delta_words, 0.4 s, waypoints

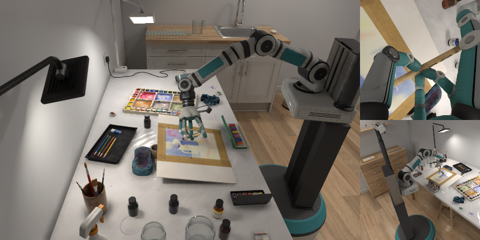R 80 736 979, 13 76 -64, -96 -7 -28, 7, tips 0 -11 131, 89 -29 145, 7 9 132, -7 9 132, -94 -31 143. Base. Camera 891, 2 55 84, 100 -3 0

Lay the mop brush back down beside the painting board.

R right 51 down 44 tipaway 18 ccw 19 tipleft 8 close 7t500511491i500500500m498492494r502492494l500500500 B500500500
